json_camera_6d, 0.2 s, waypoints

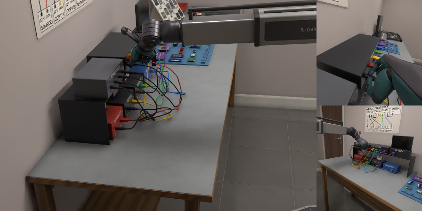R -105 -148 1579, -48 73 48, 22 -43 87, 0, tips 17 38 104, 19 58 105, 7 32 69, -8 28 63, -17 31 56. Base. Camera 777, -4 -89 -46
{"arm": {"position": [-0.105, -0.148, 1.579], "rotation": [-0.847, -0.530, -0.047, 0.222, -0.433, 0.874], "gripper": 0.000, "thumb": [0.017, 0.038, 0.104], "index": [0.019, 0.058, 0.105], "middle": [0.007, 0.032, 0.069], "ring": [-0.008, 0.028, 0.063], "little": [-0.017, 0.031, 0.056]}, "base": [0.000, 0.000, 0.000]}

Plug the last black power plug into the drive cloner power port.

{"arm": {"position": [-0.114, -0.148, 1.579], "rotation": [-0.849, -0.526, -0.049, 0.216, -0.430, 0.877], "gripper": 0.000, "thumb": [0.021, 0.056, 0.091], "index": [0.024, 0.039, 0.090], "middle": [0.007, 0.033, 0.069], "ring": [-0.008, 0.029, 0.064], "little": [-0.016, 0.031, 0.057]}, "base": [0.000, 0.000, 0.000]}
